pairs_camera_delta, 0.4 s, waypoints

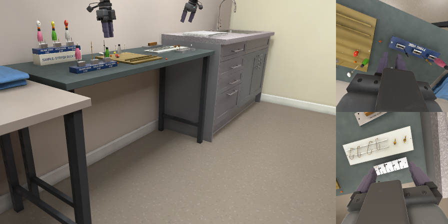R 138 -683 2001, -30 80 52, 61 -26 75, 94. L -305 -395 1379, 6 94 33, -43 32 -84, 24. Base. Camera 1099, 3 -94 -35

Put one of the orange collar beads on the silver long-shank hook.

R: position x=+0 y=+0 z=+0 | L: position x=+27 y=+44 z=+67 rotation rx=+0.9 ry=+4.5 rz=+5.5
